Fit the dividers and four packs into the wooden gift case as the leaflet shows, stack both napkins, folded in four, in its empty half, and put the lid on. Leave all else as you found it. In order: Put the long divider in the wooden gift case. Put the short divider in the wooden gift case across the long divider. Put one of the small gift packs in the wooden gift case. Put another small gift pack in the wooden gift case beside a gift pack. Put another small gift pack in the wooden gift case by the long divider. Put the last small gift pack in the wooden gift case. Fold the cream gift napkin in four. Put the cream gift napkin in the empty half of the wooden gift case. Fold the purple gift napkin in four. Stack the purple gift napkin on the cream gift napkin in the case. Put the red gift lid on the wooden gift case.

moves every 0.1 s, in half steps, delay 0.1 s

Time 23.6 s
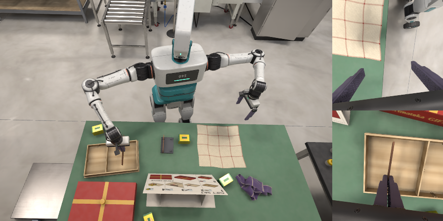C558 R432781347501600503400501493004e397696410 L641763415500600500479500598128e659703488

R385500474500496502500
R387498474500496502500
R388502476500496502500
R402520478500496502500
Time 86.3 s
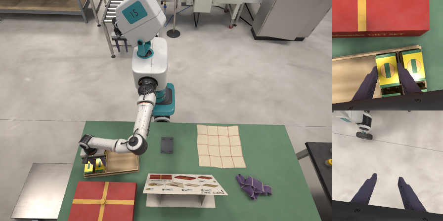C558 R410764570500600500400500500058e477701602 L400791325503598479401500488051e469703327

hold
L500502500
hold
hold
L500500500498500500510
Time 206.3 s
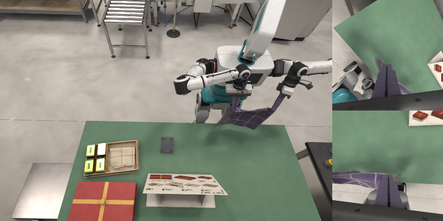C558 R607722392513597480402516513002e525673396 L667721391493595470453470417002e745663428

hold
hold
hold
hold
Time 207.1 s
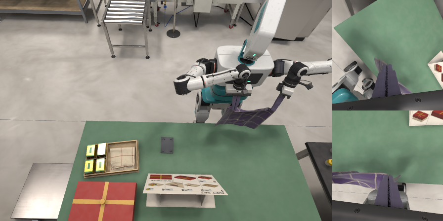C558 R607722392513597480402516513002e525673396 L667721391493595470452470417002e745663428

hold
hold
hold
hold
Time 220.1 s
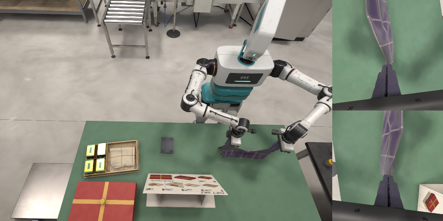C558 R604765352500600498484498401002e537695385 L673765344500600497516502599002e728687395

R565452451486490502500 L571452467488490502500
R571464445484488502500 L579462464486488502500
R573474445484488500500 L581472464484488500500
R571486449482488500500 L577490470484488500500
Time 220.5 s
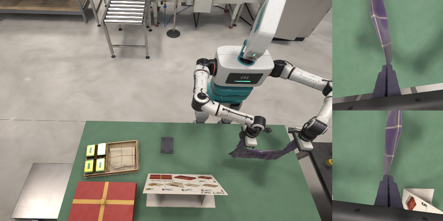C558 R618754341499599490492490401002e552689382 L688753337499599489508511599002e736683403

R565500459482490502500 L566506481484490500500
R540530487486494502500 L540534503486494500500
R514558516488498500500e490518498 L514558522490498500500
R499570532490498498500e474520497 L499566534492500500500
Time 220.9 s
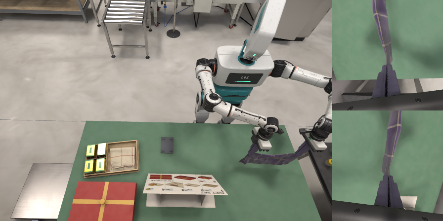C558 R631755334498598479499479402002e564690381 L702755333500597477501523597002e744687410

R497568540494498498500 L497564540494500500500
R499564548494500500500 L501564548494500500500
R501562554 L501562554494500502500
R501560558496500500500 L501560560496500502500
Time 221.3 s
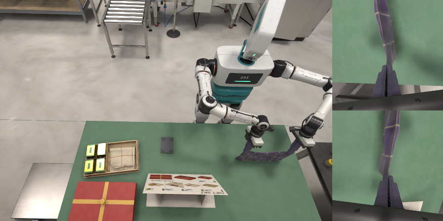C558 R631769343500596472499472404002e559695381 L702769342500596472501528596002e750692417

R501560560496500500500 L501558560498500500500
R501558562496500500500 L501558560498500500500e519516536
R501558562498500500500 L501556560496500500500e517514536
R501554560498500500500 L499554560496500500500
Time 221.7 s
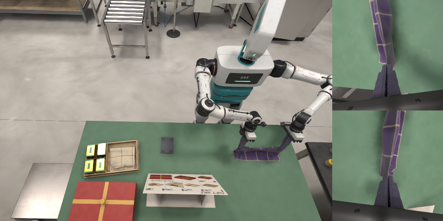C558 R631783356500595469499469405002e558701381 L702782355500595469501531595002e755697426

R501550560498500500500e512520500 L499550558
R501544558498500500500e514518500 L501544558498500500500
R501540556 L501540556
R499536556 L501534554
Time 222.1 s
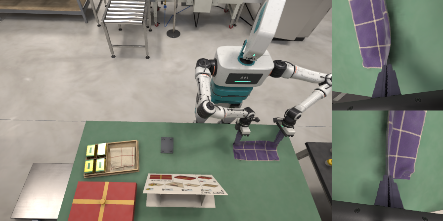C558 R631794369500594467499467406002e561707381 L702793368500594467501533594002e758701433

R499530552 L501530552
R499524544 L501524544
R501520536 L501518534
R502512520 L500512520
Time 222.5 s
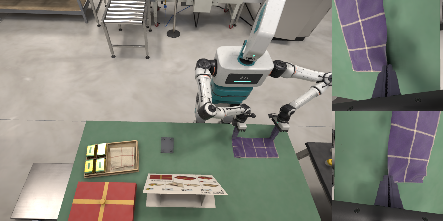C558 R631801380500594467499467406002e564712381 L702800379500594466501534594002e759704439

R500504506
hold
hold
R500498502498500500516 L502498502500500500516
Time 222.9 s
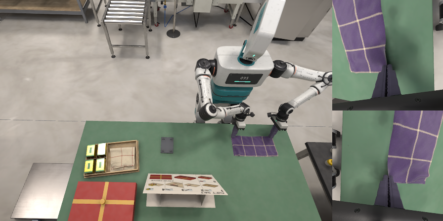C558 R631802383500594467499467406002e565714381 L702801382500594467501533594002e760705440

R500496506498500500520 L502496506500500500520
R500496514 L500496514
R502494524 L500496524504500502500
R501484532502500500500 L501488532514500504500
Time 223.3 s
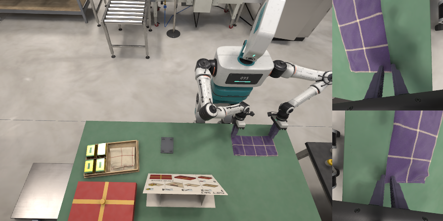C558 R631802385500594466499466406023e565714381 L702801383500594467501533594022e760705442

R501470534504500500500 L501474532524500504500
R500452524508504498500 L496456518526502505500
R498440512512510494500 L488444498524508504500
R496452510522524484500 L469452469528522505500
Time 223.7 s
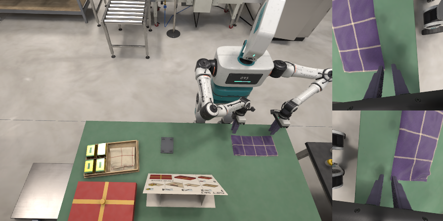C558 R632795391500595469498469405022e565711381 L702795389496598480501520598022e761703446

R494468516532536477500e428500505 L447464445534536505500
R494478518537540473500e418514510 L433470431536546505500e443476347
R496478518535542473503e418522516 L429474429534548505503
R498480518531546473500 L425480434530550507500
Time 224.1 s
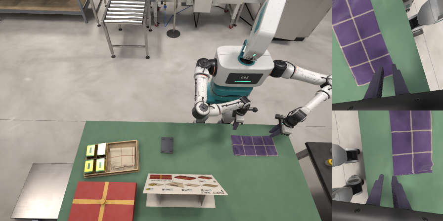C558 R631786394511599489472492404022e551711382 L692786379492599506525496597022e753698422

R502482512524550476511 L421482434524552510511
R504492500506554486500 L413492442514554514500
R508502492490556496510 L407502448504554520510
R512508488480556502500 L405508452500556524500
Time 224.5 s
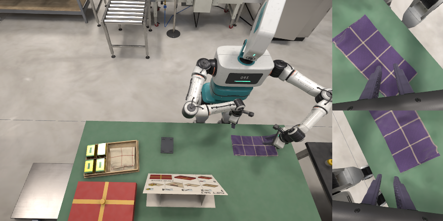C558 R631783396525597497438514422033e539716386 L674782365491596528561483577033e732699397

R510512484478558506505 L403512456496556524505
R505514474482560506500 L403518462496556520500
R503518466486560504500 L405522470496558514500
R501524460492560504500e548520499 L408526478498558508500
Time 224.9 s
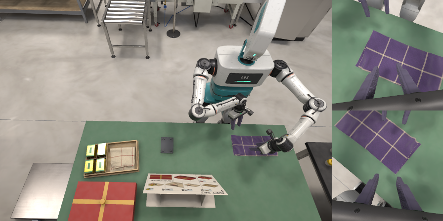C558 R633785392516595474410502456048e551720384 L653784356488594533590496544048e712705385

R499528456498556502500 L418530486498556504500
R497524464500544500500 L438524491498544502500
R496514476498528500500 L458516493496528500500
R500506488498514500500 L480508496496514500500
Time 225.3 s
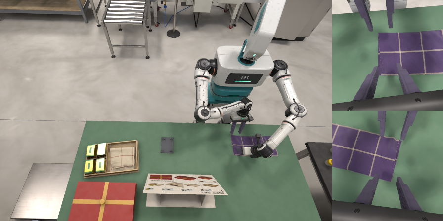C558 R632791384501594467400500495048e559725385 L635790352498593536600500505048e687710380

L496504498498504500500
hold
hold
R500522498500500496500 L498522504500502496500
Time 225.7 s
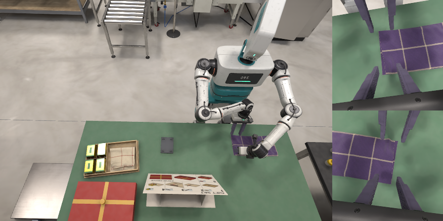C558 R632791382499594466400500501048e560726385 L632791352501594535600500498048e683711380

R500542496500502492500 L496542506500502492503
R500548494500504492500 L496548508500502492500
R502542494500504492500 L498542506498504494500
R502532498 L500532504498502496500
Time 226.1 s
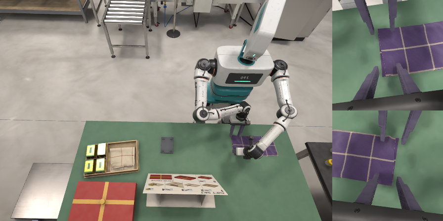C558 R632798381503594466400504503048e558730386 L631798353505593535600496497048e679715381

R498522500e498504502 L500522502
R500512500
L500510500
hold
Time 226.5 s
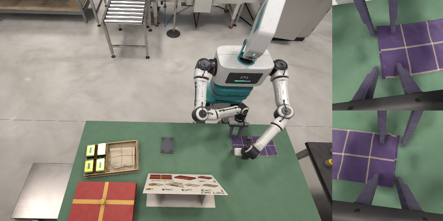C558 R633802381504594466400506504048e557731387 L631802354507594534600494496051e677717382

hold
L500508500
R498510502 L500508498500502498500
L500506498
R500508502502502498500
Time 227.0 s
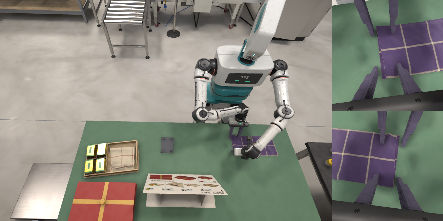C558 R633802381503594466400505504048e557731387 L631802354507594534600495496051e677717382

R500508502502502498492 L500506500500502500492
hold
R502508502502502496484 L502506500500500498483
R504508502 L504506500
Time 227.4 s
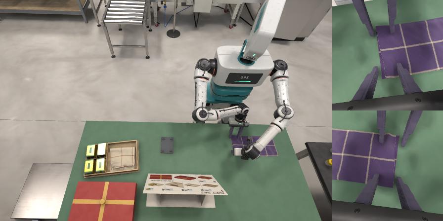C558 R633802381503594466400505505048e557731387 L631802354507594535600495495051e677717382

R510508502502502494478 L508506498500502496474
R520508500500500492500 L518506498
R522506500500500490490 L520506498500502494490
R524506502500500490500 L520506498
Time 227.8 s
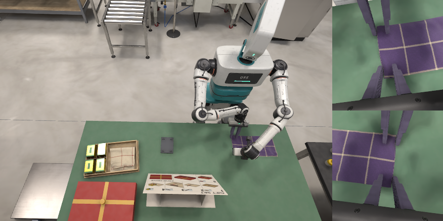C558 R632802381503594466400506506026e557732387 L632802354508594534600494494026e676717382

R520504500500500488491 L516506498500502492493
R520504500500500486500 L518506498500502490500
R514504498500502488495 L514506500500500490495
R518504498500502488495 L516506500500500490500
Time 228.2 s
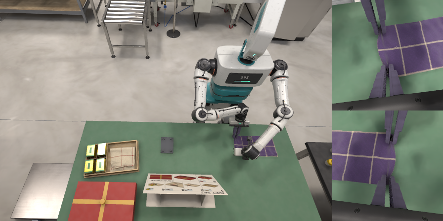C558 R635802381508594466401511507010e556733388 L634802353512593534599490492009e675717382

R516504498500500490500 L518506498
R516504498500500492500 L520506498500502496500
R514504498 L518506498
R510504498500500498490
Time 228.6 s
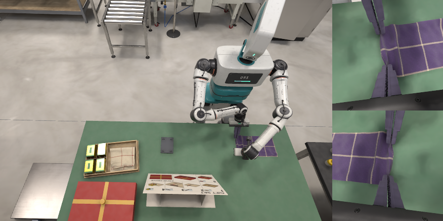C558 R637802381513593466402517508004e555734388 L636802353516593534599486492003e675716382

hold
R506504498500500498500
hold
hold
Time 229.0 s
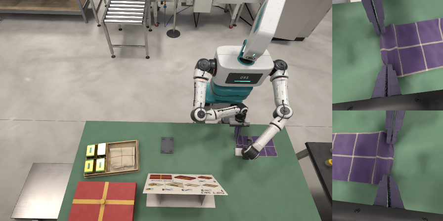C558 R638802381513593466402517508004e556734388 L637802353516593534599486491003e675716382

hold
hold
R506482498500498504500 L512484500500498502500
R510456498500496510500 L518458500500496508500
R514428500500496516500 L518426500500494514500
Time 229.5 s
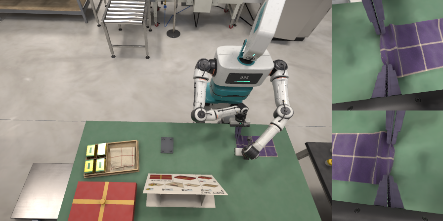C558 R639801381513593466402517508003e557734388 L638801353516593534599486492003e677715381

R516406500500494518500e556446479 L520406500500494514500
R522396498500494510500e548440481 L526396501500494506500
R528396497500492500500e530444485 L532394501502492498500
R532396497500492490500e514452488 L538396501502492488500
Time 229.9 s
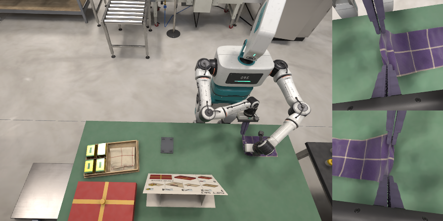C558 R643781381505594466400507503003e567723384 L643782353506594533600494497003e693704380

R532396497500490486500 L540396499502490482500
R524396494498486486500e494440490 L536394499502486484500
R512396494498482492500e482422490 L530394497500480490500e506428510
R490396490498472502500e476422494 L518394494498470500500e520428516
